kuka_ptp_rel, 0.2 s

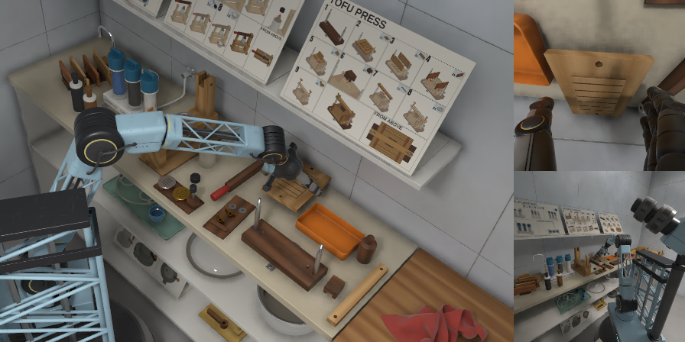R joints 89 19 -4 88 25 48 -139, 121 -779 78, 28 -45 -85, 83 56 -2, 152, tips 0 -92 176, 30 90 178, 0 90 178, -30 90 178. Torso joints 104. Camera -1097 -153 1422, 66 -27 -70, -30 -95 9

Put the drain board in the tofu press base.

PTP_REL {A1 -1.40, A2 1.48, A3 -0.95, A4 -2.75, A5 -2.82, A6 3.26, A7 2.93}
